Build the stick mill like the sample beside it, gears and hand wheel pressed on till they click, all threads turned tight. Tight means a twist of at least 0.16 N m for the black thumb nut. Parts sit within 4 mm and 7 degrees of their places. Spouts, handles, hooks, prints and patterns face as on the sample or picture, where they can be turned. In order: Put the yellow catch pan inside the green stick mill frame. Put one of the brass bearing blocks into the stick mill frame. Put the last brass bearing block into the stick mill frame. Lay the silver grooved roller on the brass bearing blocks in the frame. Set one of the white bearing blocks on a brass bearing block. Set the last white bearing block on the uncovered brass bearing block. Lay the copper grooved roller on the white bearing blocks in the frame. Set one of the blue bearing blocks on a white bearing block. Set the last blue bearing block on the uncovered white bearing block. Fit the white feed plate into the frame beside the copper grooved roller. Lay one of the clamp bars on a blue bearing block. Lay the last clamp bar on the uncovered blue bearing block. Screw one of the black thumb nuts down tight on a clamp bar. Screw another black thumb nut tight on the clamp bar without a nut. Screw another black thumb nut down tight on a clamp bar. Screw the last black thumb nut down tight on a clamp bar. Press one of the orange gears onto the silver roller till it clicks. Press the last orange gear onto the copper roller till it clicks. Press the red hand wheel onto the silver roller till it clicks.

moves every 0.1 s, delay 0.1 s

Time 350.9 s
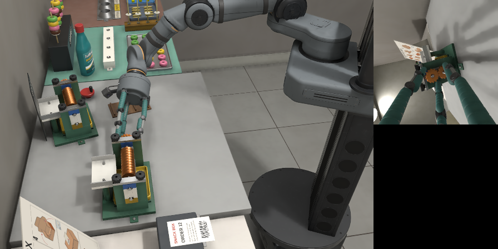C540 R458682456491539408448577538053e512618531

R501485524501501500500e508488517
R498482532502503500500
R494484537503505501530
R485491543505509501500
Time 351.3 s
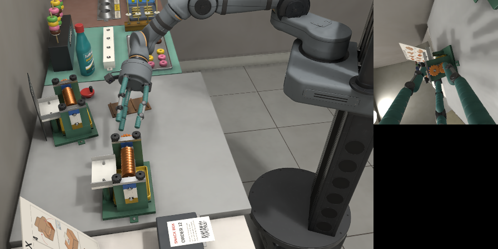C540 R458676466488540409449576540053e515612539

R477499547507514502500
R471505551509517503500
R468508552510519503500
R467509553510520503500
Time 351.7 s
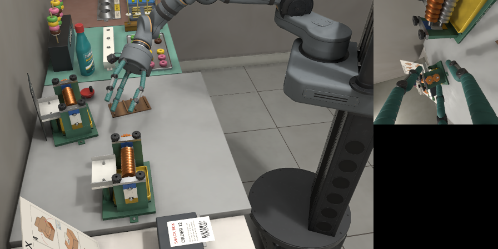C540 R447675489467550420458568560079e519604548

R468510554510521503500e510493512
R467509555511521503500e510498510
R467509555511521503500e505500507
R467508555511521503500e502499504
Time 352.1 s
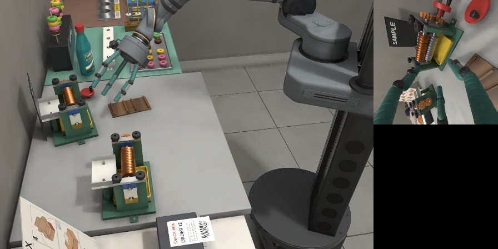C540 R435679510446558439474558577083e523602554

R468511554511521503500
R470507549510519503500
R476506542508516503500
R482504529506512502500
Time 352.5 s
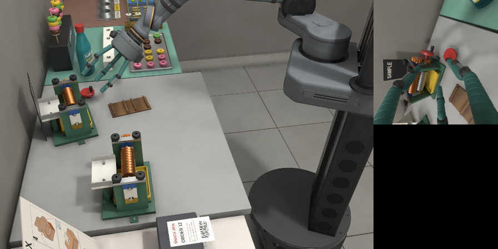C540 R421683536429563469499544590083e523603556

R488503518504508501500
R494502507
hold
hold
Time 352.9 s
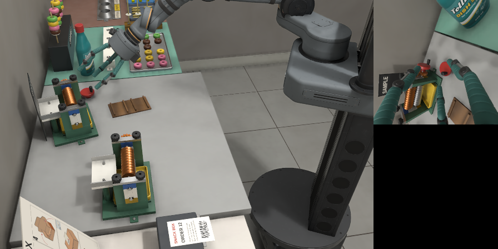C540 R417684543425563479507539592083e522605555

hold
hold
R498502499
R496505499501500501500
R493511498
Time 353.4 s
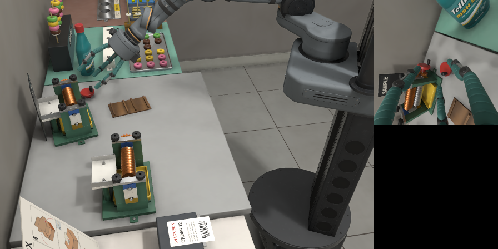C540 R417684543425563479507539592083e522605555

R490515497
R488518496
R488518496
R491515497
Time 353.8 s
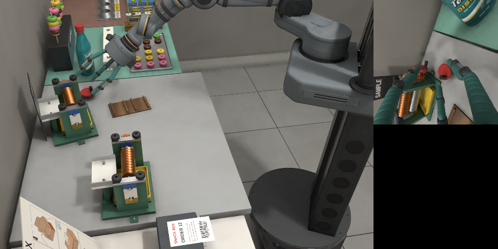C540 R413690542425563479507539592083e518612554

R493511498
R496507499
R498504500
R499501500
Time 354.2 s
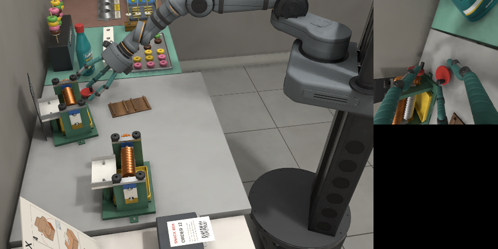C540 R410695541425563479507539592083e515617552

hold
R500500500500500500471
hold
hold
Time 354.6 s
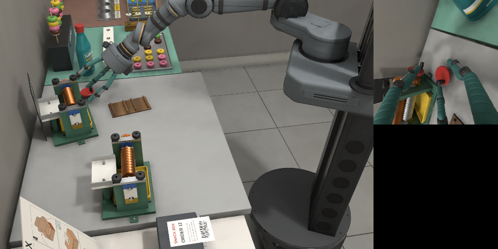C540 R409696541425562479507539592083e515618552

hold
hold
hold
hold
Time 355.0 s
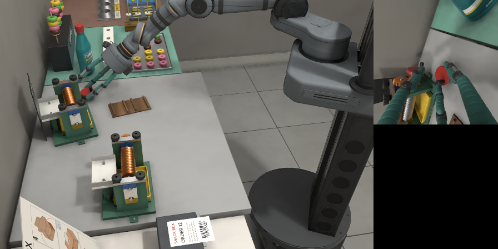C540 R409696541425563479507539592061e515618552

hold
R500500500500500500492
hold
hold
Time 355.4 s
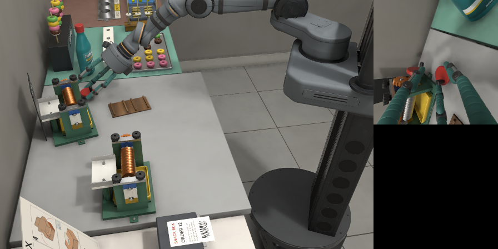C540 R409696541425563479507539592060e515618552

hold
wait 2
R501496500
R503491501
R509484503
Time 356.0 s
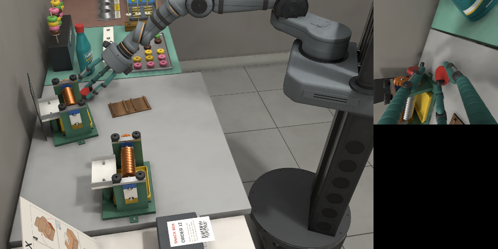C540 R410695541425562479507538592060e515617552

R516480505500498500500
R526481509499496500500
R535486512499493500500
R544494515499489500500
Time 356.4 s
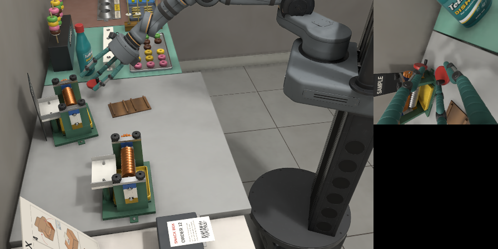C540 R418687544425562477504538592060e521609556

R550501518499487500500
R553506519499486499500e532498531
R554506518500485499500e531498529
R551508518500486499500e524499528
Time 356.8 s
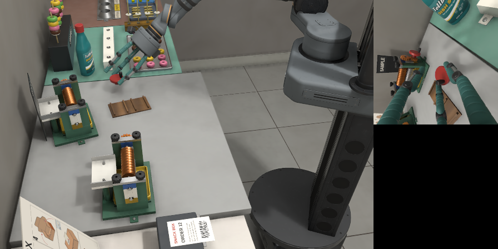C540 R440688551431562464487538591060e536606567

R545509516499487500500
R534512512499490499500
R522514507499494499500
R511513503500497499500
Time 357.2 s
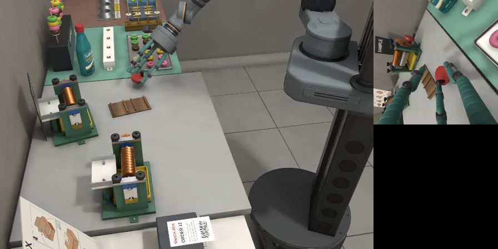C540 R457691557437562453473539588060e545606577

R504511502
R501507500
R500504500500500500523
R500501500
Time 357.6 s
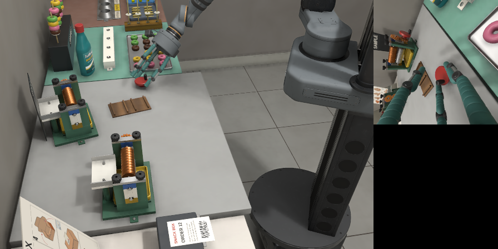C540 R459695558438562452471539588060e546609579

hold
hold
hold
hold
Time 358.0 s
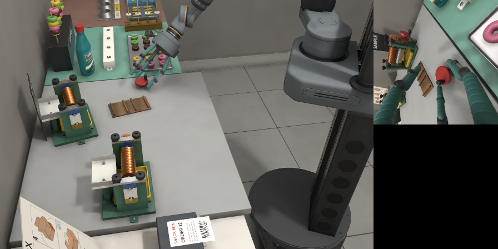C540 R459696558438562452471539588083e546609579

hold
hold
R502496501
R504491503
R507484506501498500500
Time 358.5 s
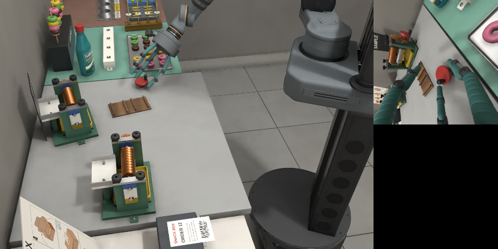C540 R459695558438563452471539588083e546609579

R509479507501496498500
R508478505504490495500
R506483501507482492500
R503491498510474489500
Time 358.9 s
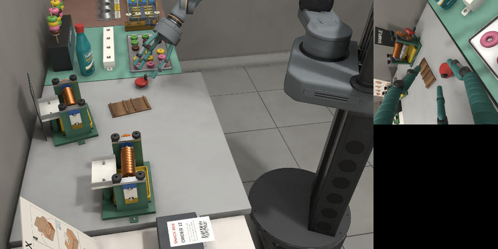C540 R463686560447567449463536586083e547600581

R502498496513469486500
R505501494515467484500
R511502492516466483500
R517501491516466485500
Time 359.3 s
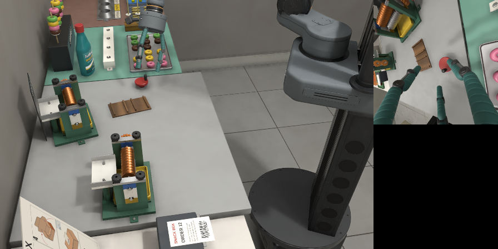C540 R464684559481582446438533571083e529600578

R519500490517466487500
R514500493518466491500
R505500497520466495500
R493500502521466499500
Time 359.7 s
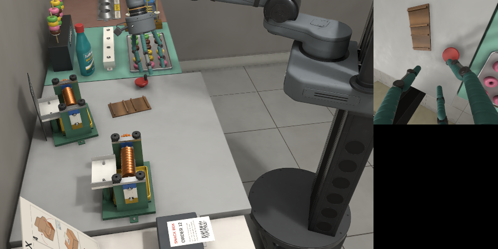C540 R471684556522594473412531537083e512606561

R483499504521465502500
R480500505521466504500e495495463
R480499504521466505500e505491469
R485498503519469504500
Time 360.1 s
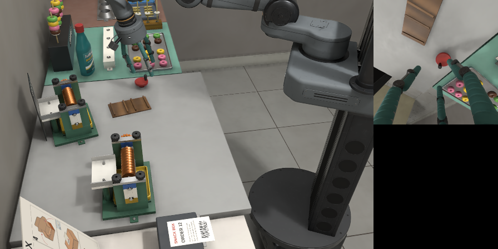C540 R464684558522596516403522497083e506605543

R489498500516474504500
R493499499512481503500
R498499500507488502500
R499499500
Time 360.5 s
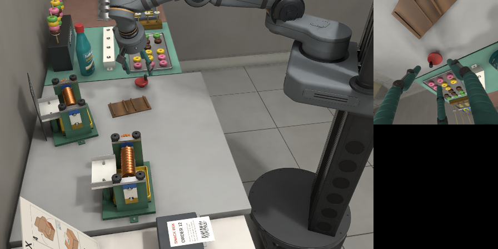C540 R460683558507591542408522468083e511601534

hold
hold
hold
hold
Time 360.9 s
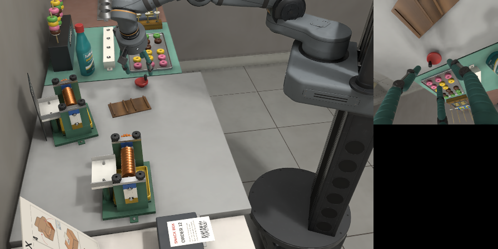C540 R460683558506590543408522466083e512600534

R500504501
R500508502501501500500
R500513504
R500517505501501500500
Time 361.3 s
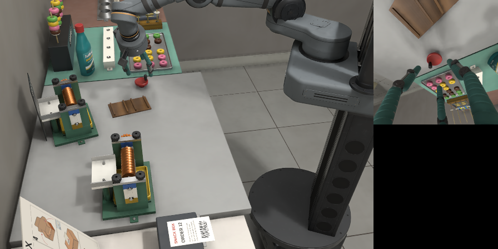C540 R460685559506590543408522467083e512601534

R501520506500501500500
R500520506500501500500
R501518505
R500514503
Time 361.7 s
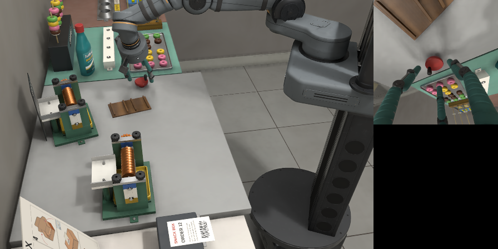C540 R460694561507590544408523469083e511607535

R500508502
R500504502
hold
hold
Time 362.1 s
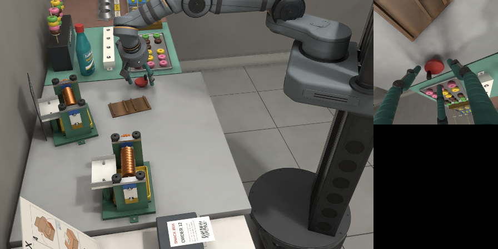C540 R460697562507590544408523468083e510609535

R500500500500500500471
hold
hold
hold
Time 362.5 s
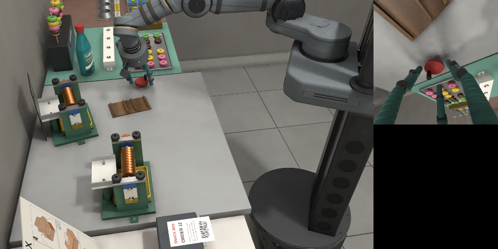C540 R460697562507590544408522468070e510609535

hold
hold
hold
hold
